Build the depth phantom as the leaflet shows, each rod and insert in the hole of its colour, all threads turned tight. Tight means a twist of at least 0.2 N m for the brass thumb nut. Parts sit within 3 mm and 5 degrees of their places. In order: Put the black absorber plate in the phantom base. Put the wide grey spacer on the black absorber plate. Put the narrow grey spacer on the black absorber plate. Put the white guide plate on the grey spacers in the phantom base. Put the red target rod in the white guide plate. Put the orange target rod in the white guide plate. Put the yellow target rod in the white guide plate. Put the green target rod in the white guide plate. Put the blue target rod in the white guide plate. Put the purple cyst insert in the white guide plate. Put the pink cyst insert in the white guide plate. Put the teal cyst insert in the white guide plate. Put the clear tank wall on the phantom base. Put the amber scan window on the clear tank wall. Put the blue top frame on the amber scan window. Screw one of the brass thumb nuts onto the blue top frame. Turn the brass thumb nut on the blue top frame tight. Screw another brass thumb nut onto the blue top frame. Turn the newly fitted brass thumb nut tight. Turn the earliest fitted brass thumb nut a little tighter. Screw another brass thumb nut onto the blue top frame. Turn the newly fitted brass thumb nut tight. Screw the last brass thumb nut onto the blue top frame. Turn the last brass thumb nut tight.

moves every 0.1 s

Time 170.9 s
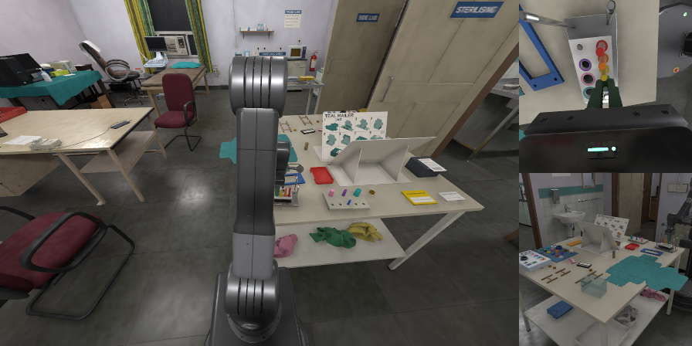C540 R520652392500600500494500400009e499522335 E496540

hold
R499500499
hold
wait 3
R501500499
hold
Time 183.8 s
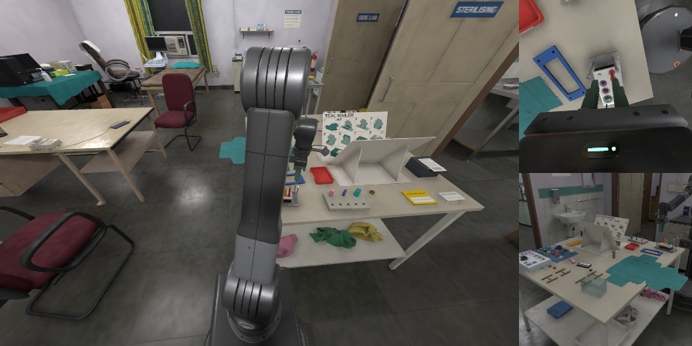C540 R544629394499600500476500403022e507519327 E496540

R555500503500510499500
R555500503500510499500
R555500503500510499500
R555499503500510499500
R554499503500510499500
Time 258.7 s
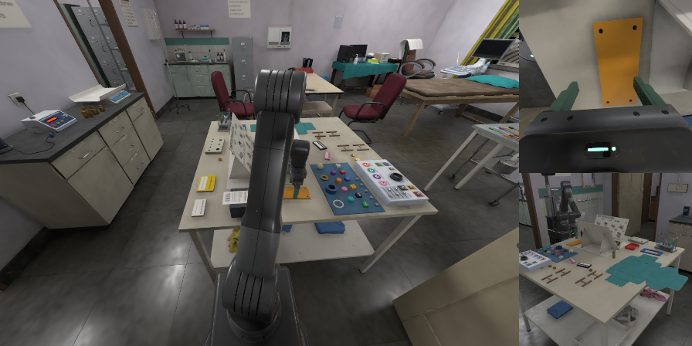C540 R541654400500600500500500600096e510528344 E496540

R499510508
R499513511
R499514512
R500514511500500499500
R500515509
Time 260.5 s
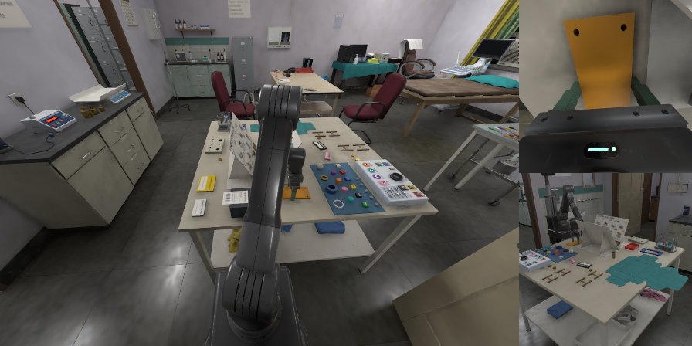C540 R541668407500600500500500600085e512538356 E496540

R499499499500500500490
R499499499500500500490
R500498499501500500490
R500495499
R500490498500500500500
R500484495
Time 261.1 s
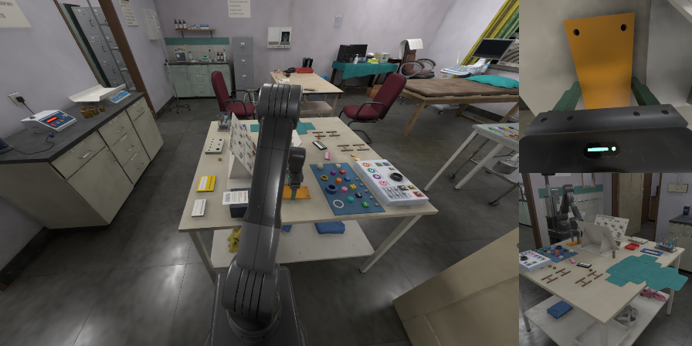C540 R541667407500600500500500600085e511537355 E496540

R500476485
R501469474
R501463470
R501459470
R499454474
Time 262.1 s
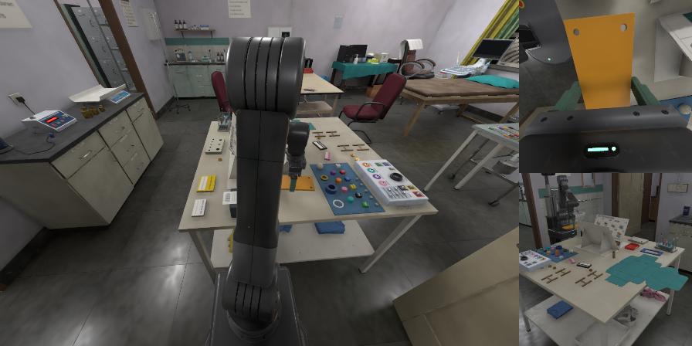C540 R531628385501600500508500600085e500514317 E496540

R448480492500509501500
R447482493500510501500
R446483494500510501500
R446483494500510501500
R450484494500509501500
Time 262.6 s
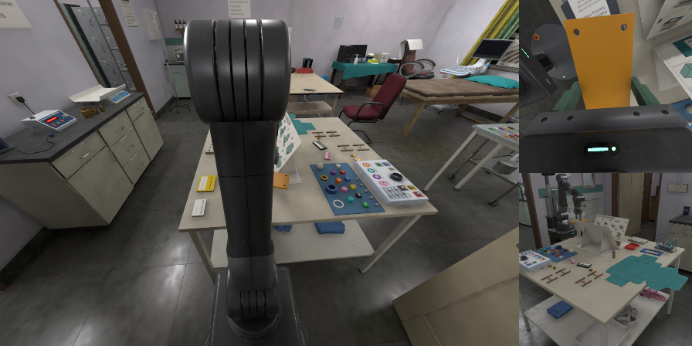C540 R503618381501600500526500597085e493511303 E496540

R457486495500508501500
R468490496499506501500
R480493498500504501500
R490497499500502500500
hold
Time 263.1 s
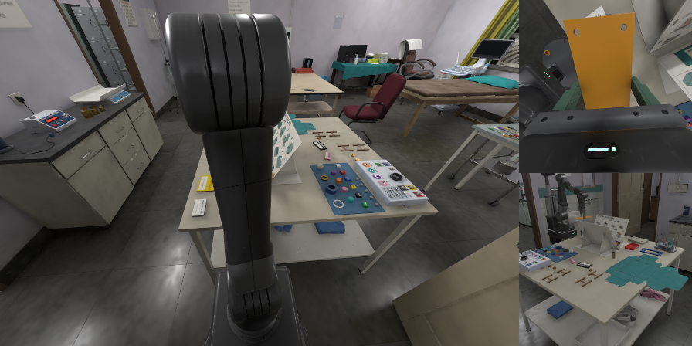C540 R489613380500600500535500594085e492510299 E496540

hold
hold
R500499500
hold
R501499500
hold
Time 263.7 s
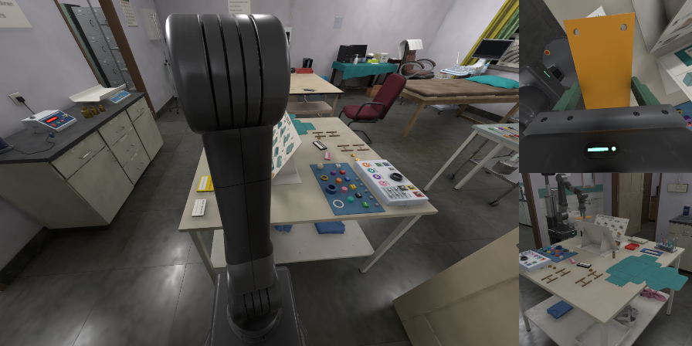C540 R489614380500600500535500594085e491510299 E496540

hold
hold
B500501499
B498505495
B497511489
R499499499 B495517484
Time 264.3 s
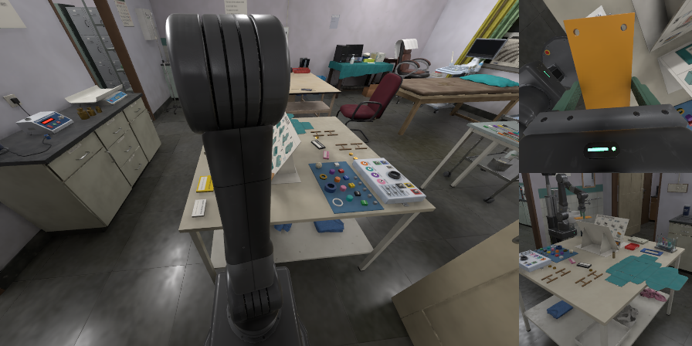C540 R488614380500600500535500594085e492510299 E496540

B494523478
B492529473
B491534467
B489539463
B488544458
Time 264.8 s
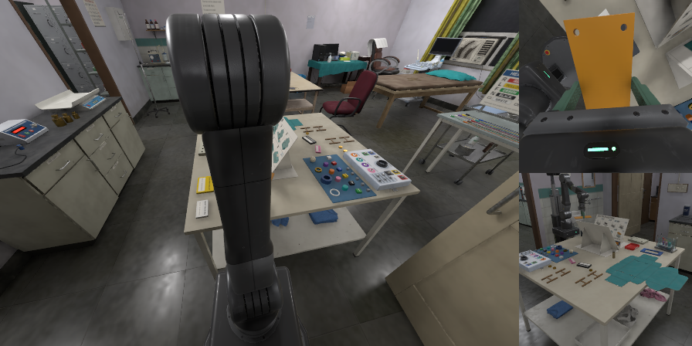C540 R488614380500600500535500594085e493510300 E496540

B487549453
B487553449
B486557445
B485560442
B484564439
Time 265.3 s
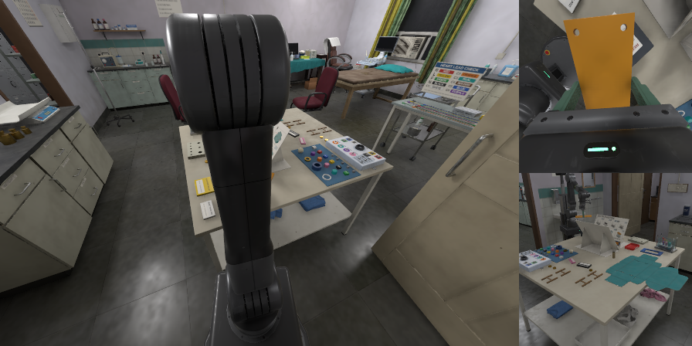C540 R489614380500600500535500594085e494510300 E496540

B484566437
B484569434
B483571433
B483572431
B483572431
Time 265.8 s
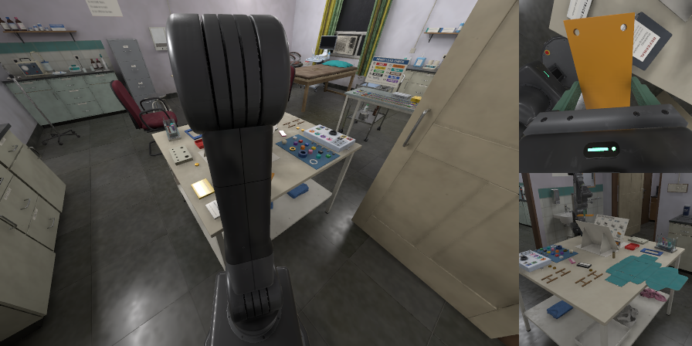C540 R489613380500600500535500594085e491510299 E496540

B483573430
B483573430
B483572431
B483571433
B483569434
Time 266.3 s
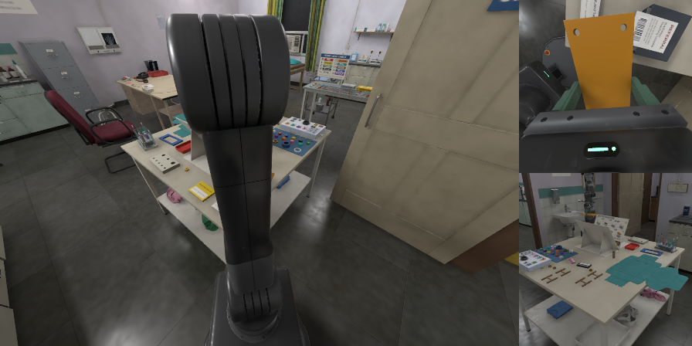C540 R489613380500600500535500594085e494510301 E496540

B484567435
B484564438
B485561441
B486558445
B486554448
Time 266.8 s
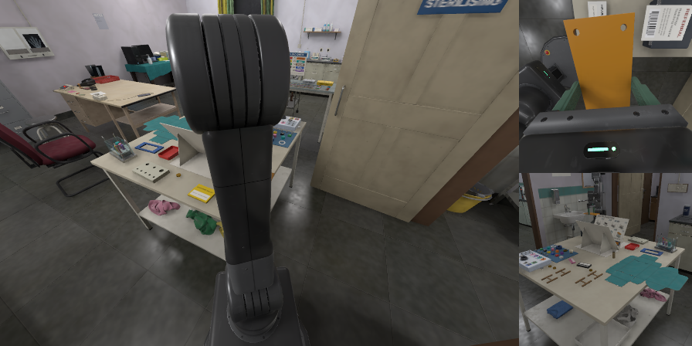C540 R489614380500600500535500594085e494510300 E496540

B487550452
B488545457
B489540462
B490535466
B492530471
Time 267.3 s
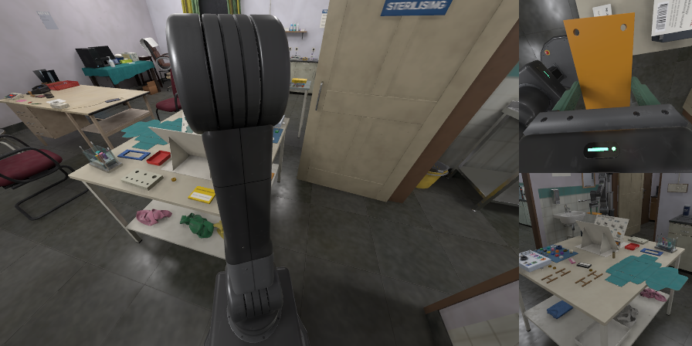C540 R489614380500600500535500594085e493510300 E496540

B494524477
B495519482
B496513488
B498507493
hold
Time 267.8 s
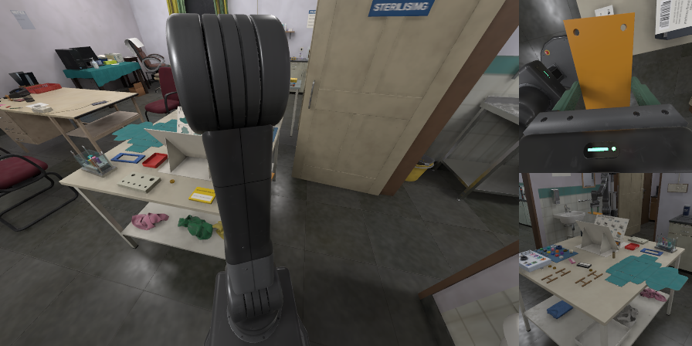C540 R489613380500600500535500594085e492510299 E496540

B501504499
B501509499
B502515498
B503520497
B504524496
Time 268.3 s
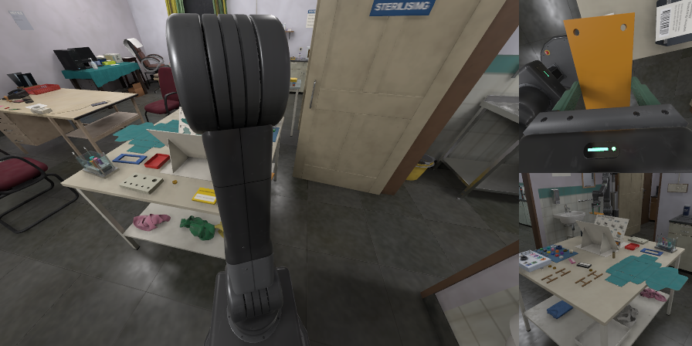C540 R488614380500600500535500594085e492510299 E496540

B505529495
B506534494
B507538494
B507542493
B508546492
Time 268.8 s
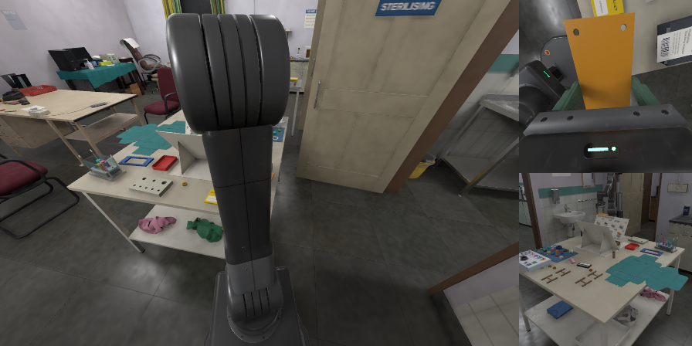C540 R488614380500600500535500594085e494510299 E496540

B508550492
B509554491
B510557490
B511560490
B511563490
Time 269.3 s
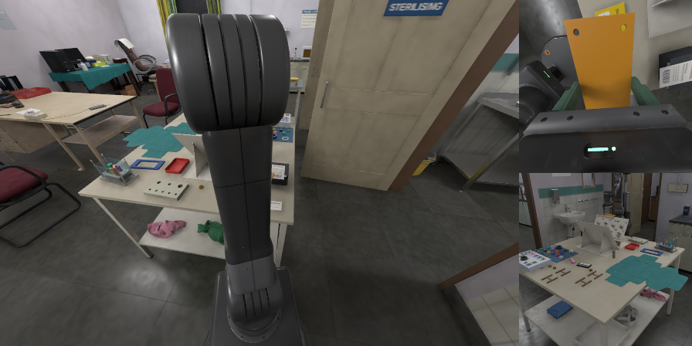C540 R489614380500600500535500594085e495510299 E496540

B511566489
B512569488
B512570488
B512572488
B513573488
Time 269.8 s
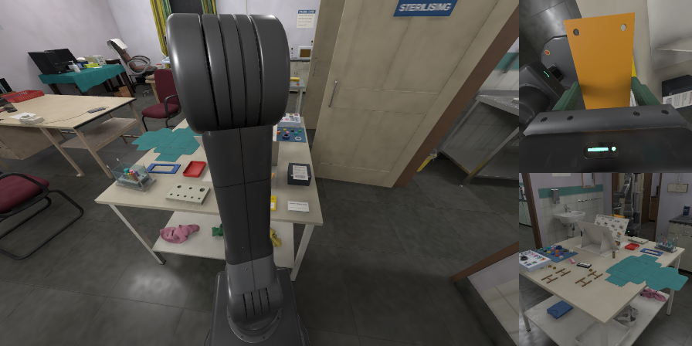C540 R489614380500600500535500594085e495510299 E496540

B513574488
B513575487
B513575487
B513575487
B513575488
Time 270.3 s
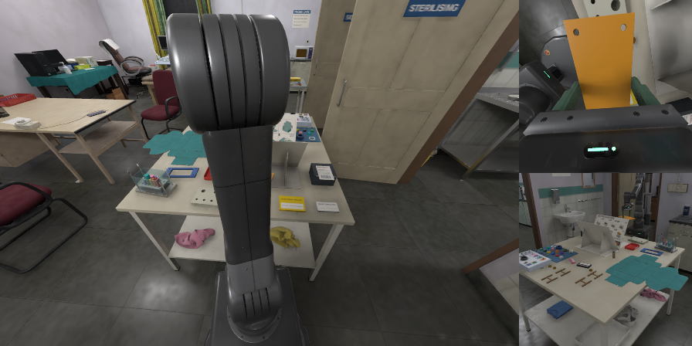C540 R489614380500600500535500594085e495510299 E496540

B513574488
B513573488
B513572488
B512570488
B512568488
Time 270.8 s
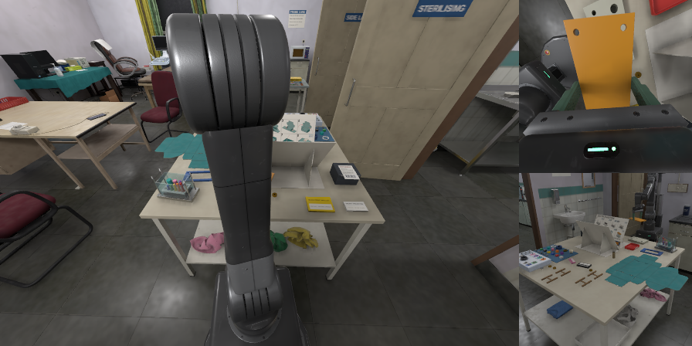C540 R489614380500600500535500594085e495510299 E496540

B511566489
B511564489
B510561490
B510557490
B509554491
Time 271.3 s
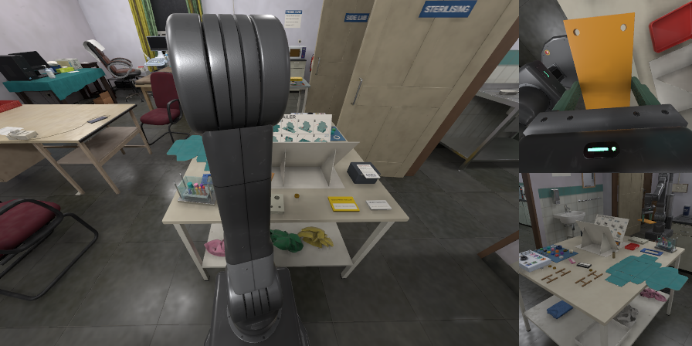C540 R489614380500600500535500594085e495510299 E496540

B509550492
B508546492
B507542493
B506538494
B506534494
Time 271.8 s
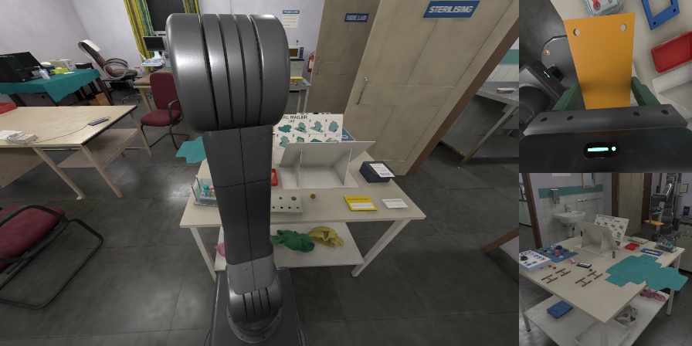C540 R489614380500600500535500594085e493510299 E496540

B505530495
B504525496
B503519497
B502514497
B502510498
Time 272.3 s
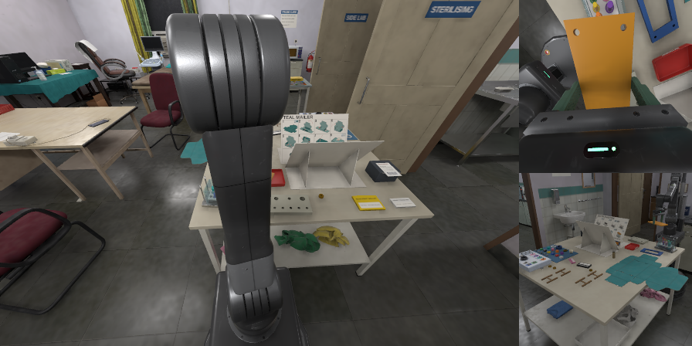C540 R489614380500600500535500594085e492510299 E496540

hold
hold
hold
hold
hold
